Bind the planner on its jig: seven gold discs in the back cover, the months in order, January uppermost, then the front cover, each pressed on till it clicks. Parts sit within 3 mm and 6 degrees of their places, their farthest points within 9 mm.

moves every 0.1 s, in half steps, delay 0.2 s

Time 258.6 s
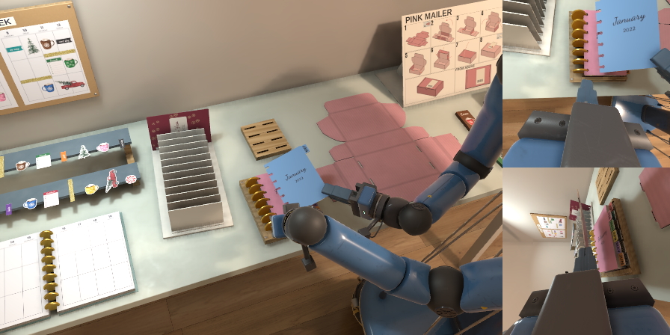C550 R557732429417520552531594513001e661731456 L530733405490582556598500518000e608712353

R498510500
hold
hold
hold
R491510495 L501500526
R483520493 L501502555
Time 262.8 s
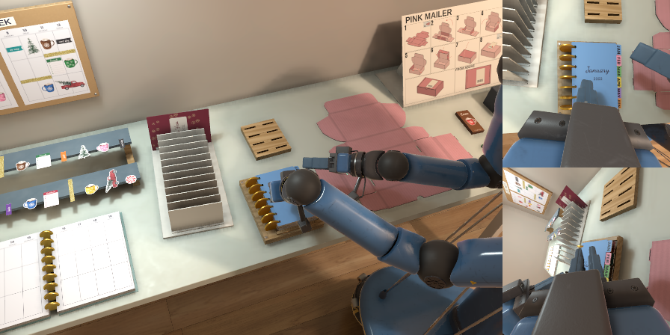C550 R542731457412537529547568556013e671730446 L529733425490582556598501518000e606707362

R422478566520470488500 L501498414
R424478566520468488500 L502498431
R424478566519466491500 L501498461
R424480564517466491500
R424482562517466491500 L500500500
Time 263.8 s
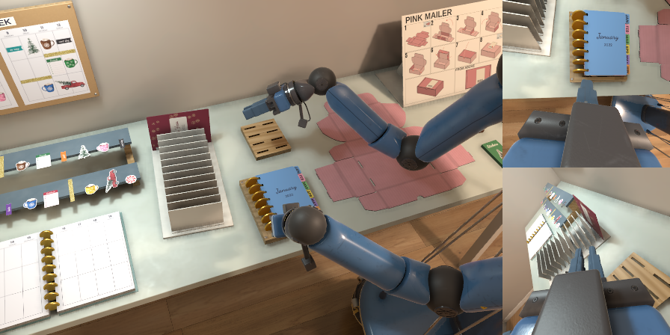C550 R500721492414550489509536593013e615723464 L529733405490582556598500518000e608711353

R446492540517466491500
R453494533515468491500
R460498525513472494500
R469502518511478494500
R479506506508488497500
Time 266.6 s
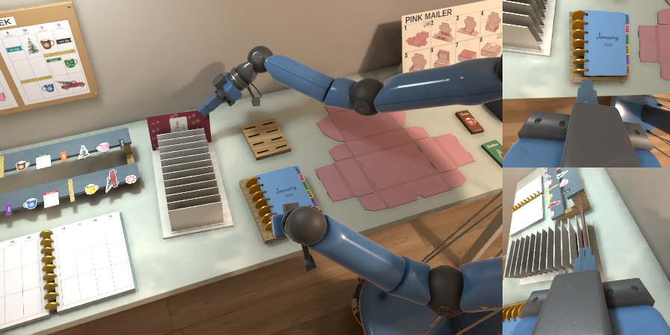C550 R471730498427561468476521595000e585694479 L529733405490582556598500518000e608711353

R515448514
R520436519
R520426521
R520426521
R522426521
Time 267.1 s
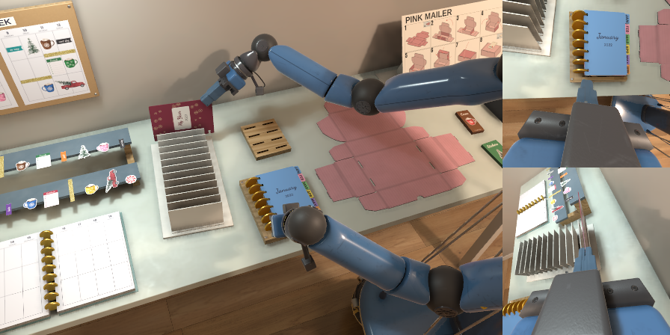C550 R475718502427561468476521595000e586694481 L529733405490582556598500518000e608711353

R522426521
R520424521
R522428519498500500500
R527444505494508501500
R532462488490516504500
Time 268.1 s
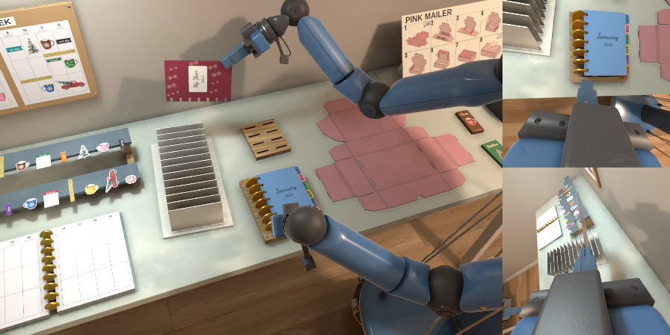C550 R491690502418552476492532595000e596706479 L529733405490582556598500518000e608711353

R556520435480528514500
R557524431480530514500
R560528428480530514500
R562532428480528514500
R562534428480528512500
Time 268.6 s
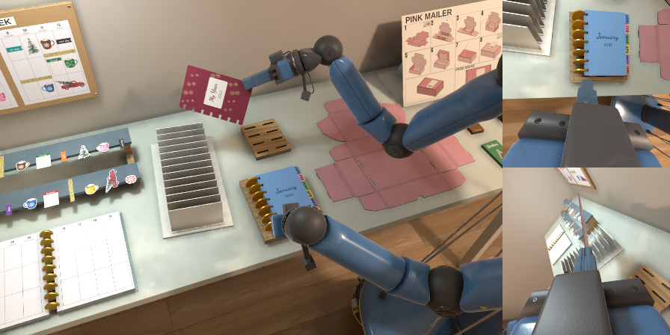C550 R506696484408539492514549586000e618725459 L529733405490583556598500518000e608711353

R562536428480528512500
R562536428478530514500
R563538430478530512500
R565540430478528512500
R565542432477526510500
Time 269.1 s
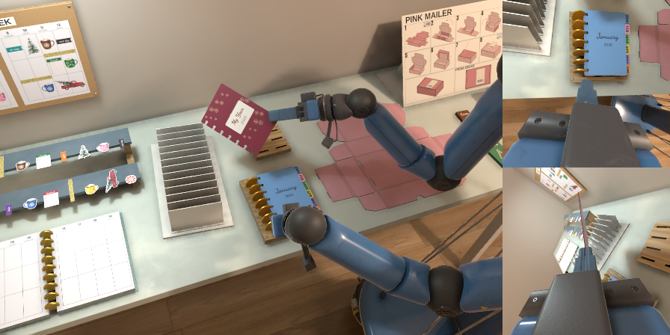C550 R524706464405528513529567568000e649732445 L529733405490582556598500518000e608711353

R563544432477524508500
R562546434475526510500
R560546439475528510500
R559542443476528512500
R555542446478528514500
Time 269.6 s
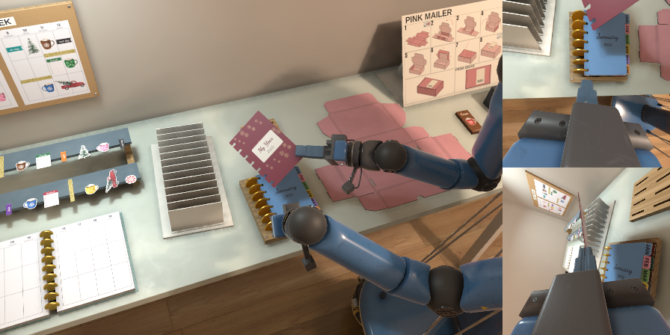C550 R541718445408524530536583543000e668730451 L529733405490582556598500518000e608711353

R550542451480528514500
R543538456480526514500
R535534465484524511500
R526532473487520508500
R511526484493512505500
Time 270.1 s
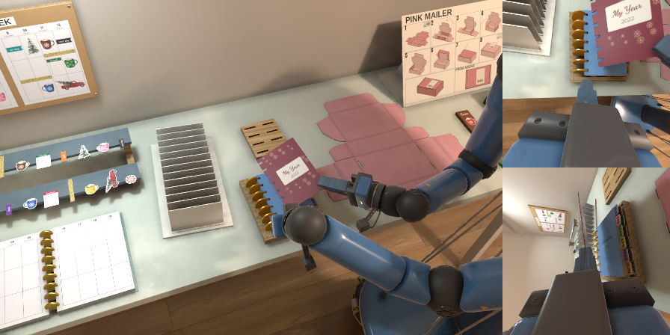C550 R555729432415521548532593518000e663730457 L529733405490583556598500518000e608711353

R501520496
R498510500
hold
R500500500
hold
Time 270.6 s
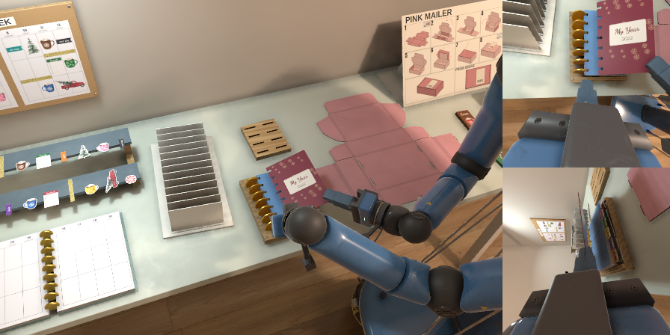C550 R558734429418520553530595511000e660731455 L529733405490582556598500518000e608711353

R498502500 L501500504
R491510497 L501500526
R484520493 L501502555
R478518492 L503504577
R476512492 L503504589
R478506492 L499510587
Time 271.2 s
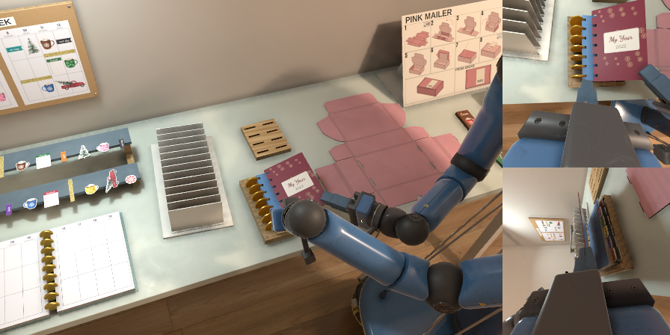C550 R555737428418520553530595511000e659731453 L530733413490582556598500518000e607710358

R483502493 L497518578
R489500496 L494526558
L490530536
L493520516
hold
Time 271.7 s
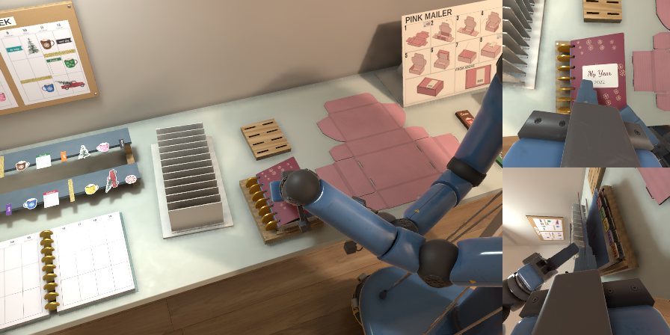C550 R550738426418520553530595511000e656732450 L529738433490583555598500517000e605704367

L500498500
hold
hold
hold
L500512500
R500500500500500500513 L500522502
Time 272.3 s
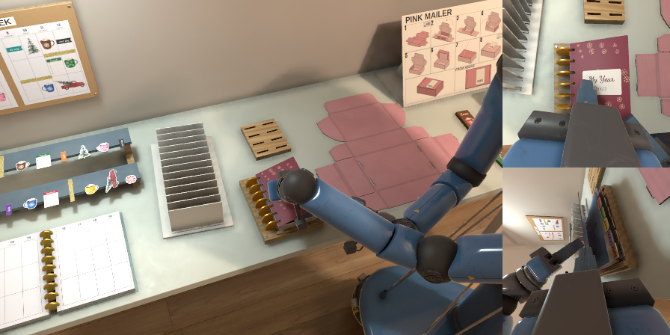C550 R550738426418520553530595511000e656732450 L528740434490582556598500518000e605704367

L500516502
hold
hold
hold
hold
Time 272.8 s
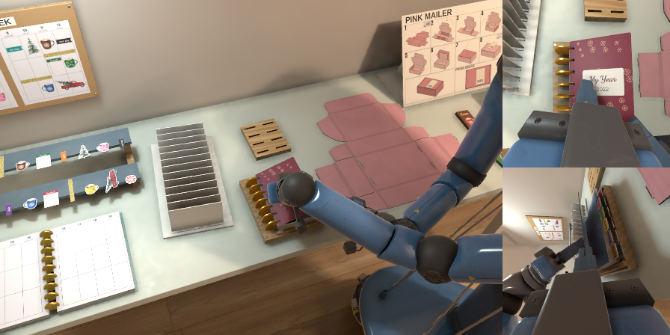C550 R550738426418520553531595511013e656732450 L528743434490582556598500518000e605704367

R502500500
R509508503502500502500 L502504500
R517516507 L504510499
R528516509502500502500 L504514501
R535512512 L504518501
R539502513502500500500 L502522502
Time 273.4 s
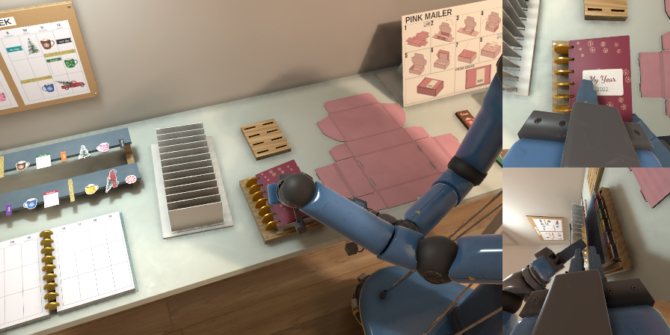C550 R553741427418519553530595512013e658731453 L528744434490582556598500518000e606705367

R539492515502500500527 L501526504
R538488522 L499530504
R535490526 L499536506
R533492529
R530494529 L499532506
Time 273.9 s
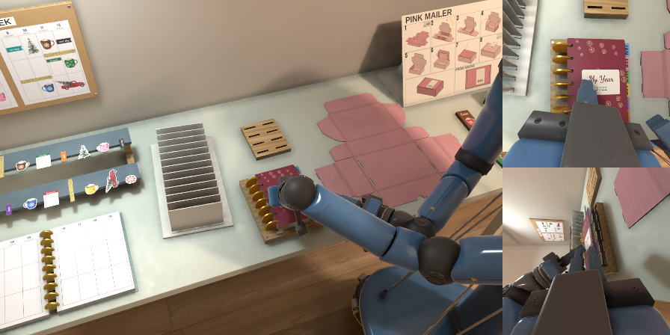C550 R565739431417518553529595514013e665729462 L529745434489582556598501518000e606704367

R514498520 L501510504
R499500508 L500482502498500498540
L501448494500500498500
L502424477
L503434449
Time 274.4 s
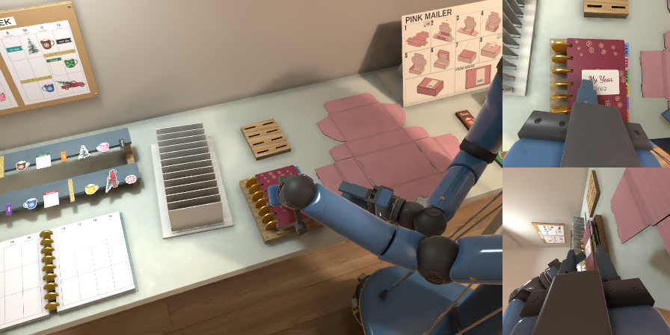C550 R569739436418518554530594514040e668728467 L528743435490583555598500518000e605705367

L503456424
L500470411
L499476405
L501478402
L503478402
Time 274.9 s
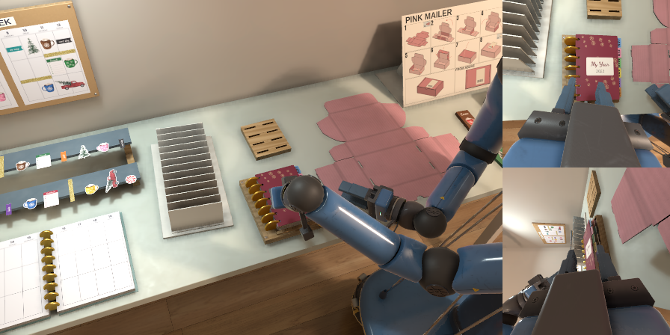C550 R570738436418518554530595514040e668728467 L529729417490582556598500518040e606708357

L503480414
L502484433
L499492462
hold
hold
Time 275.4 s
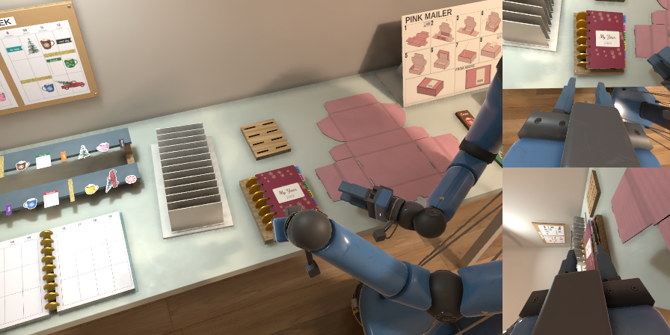C550 R570738436418518554530595514040e668728467 L530724395490582556598500518040e606711348

hold
hold
L502500500
hold
hold
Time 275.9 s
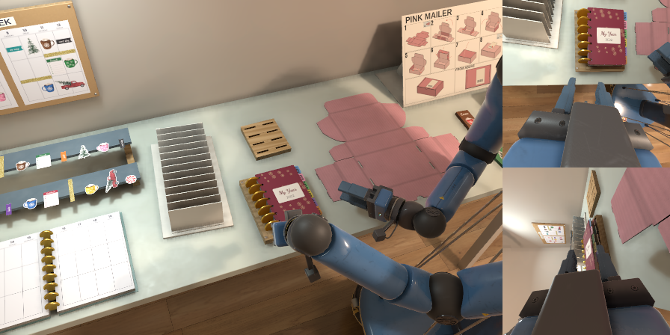C550 R570738436418518554530594514040e668728467 L529724394490582556598500518040e606711348

hold
hold
hold
hold
hold
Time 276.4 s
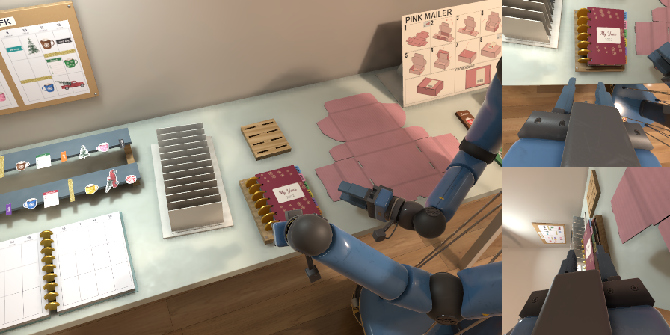C550 R570738436418518554530594514040e668728467 L530724394490582556598500518040e606711348

done
